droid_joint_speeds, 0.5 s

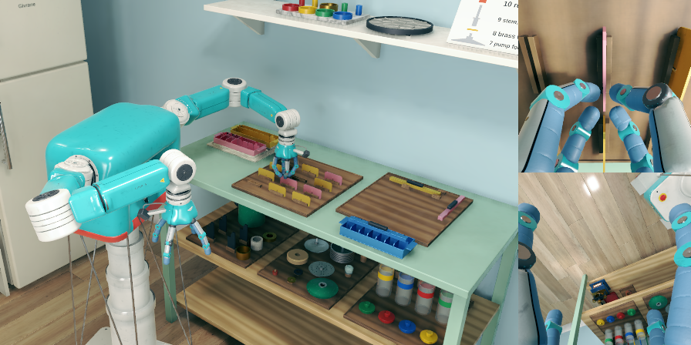R joints 86 82 -61 117 109 -98 -34, 391 -315 206, 0 0 -100, 0 100 0, 126, tips 0 -73 123, 72 0 123, 0 72 123, -72 0 123. L joints 50 87 -50 107 -88 85 -31, 412 445 58, 0 -1 -100, 46 -89 0, 17, tips 0 15 123, 15 0 123, 0 -16 123, -16 0 123. Torso joints 398. Base. Camera 989 -1382 1006, -31 84 -44, 93 36 2

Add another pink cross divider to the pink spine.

[0.00, 0.00, 0.00, 0.00, 0.00, 0.00, 0.00, 0.00, 0.000, 0.000, 0.000, 0.000, 0.000, 0.000, 0.000, 0.000, 0.000, 0.000, 0.000, 0.000, -0.04, -0.01, -0.02, 0.00, -0.03, -0.04, 0.00, 1.00, 0.000, -0.011, 0.001, -0.010, 0.000, 0.000, 0.000, 0.012, 0.001, 0.013, 0.000, 0.001, 0.000, 0.000, 0.000, 0.000]
